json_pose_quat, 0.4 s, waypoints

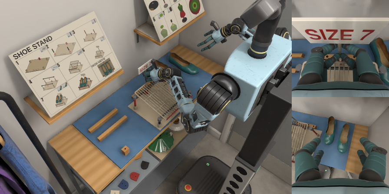R 452 -321 281, 68 18 -71, 26 -97 0, 93, tips 19 -55 131, 19 54 131, -19 54 131, -19 -54 131. L 594 40 184, 84 3 -53, 2 -100 -2, 0, tips 19 4 130, 19 -8 131, -19 -7 130, -19 7 130. Base. Camera -184 835 1253, 46 -47 -75, -73 -68 -2
{"right": {"position": [0.452, -0.321, 0.281], "rotation": [0.051, -0.916, -0.120, -0.380], "gripper": 0.093, "thumb": [0.019, -0.055, 0.131], "index": [0.019, 0.054, 0.131], "middle": [-0.019, 0.054, 0.131], "ring": [-0.019, -0.054, 0.131]}, "left": {"position": [0.594, 0.040, 0.184], "rotation": [0.014, -0.876, -0.003, -0.482], "gripper": 0.000, "thumb": [0.019, 0.004, 0.130], "index": [0.019, -0.008, 0.131], "middle": [-0.019, -0.007, 0.130], "ring": [-0.019, 0.007, 0.130]}, "base": [0.000, 0.000, 0.000]}

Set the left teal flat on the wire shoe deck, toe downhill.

{"right": {"position": [0.452, -0.320, 0.282], "rotation": [0.050, -0.915, -0.125, -0.382], "thumb": [0.019, -0.055, 0.132], "index": [0.019, 0.055, 0.131], "middle": [-0.019, 0.055, 0.131], "ring": [-0.019, -0.055, 0.131]}, "left": {"position": [0.595, 0.040, 0.184], "rotation": [0.013, -0.877, -0.002, -0.481], "gripper": 0.021, "thumb": [0.019, 0.018, 0.130], "index": [0.019, -0.020, 0.131], "middle": [-0.019, -0.019, 0.131], "ring": [-0.019, 0.019, 0.131]}, "base": [-0.001, 0.000, 0.000]}
